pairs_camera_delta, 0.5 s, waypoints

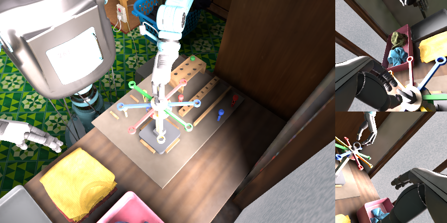R -338 91 688, 32 53 78, 94 -7 -33, 96, tips 15 -12 123, 21 106 124, 4 106 125. L -23 -65 819, -1 52 85, 16 -84 52, 19, tips 15 -30 124, 21 -63 125, 4 -64 125. Base. Camera 991, 2 -53 -85

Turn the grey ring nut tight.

R: position x=+0 y=+0 z=+0 middle middle_x=+0 middle_y=+0 middle_z=+0 | L: position x=+0 y=+0 z=+3 rotation rx=+0.6 ry=-14.4 rz=-23.1 grip=-2 thumb thumb_x=-1 thumb_y=-1 thumb_z=+1 index index_x=+0 index_y=+0 index_z=+0 middle middle_x=+0 middle_y=+1 middle_z=+1 | base forward=+0 left=+0 turn_left=+0.0
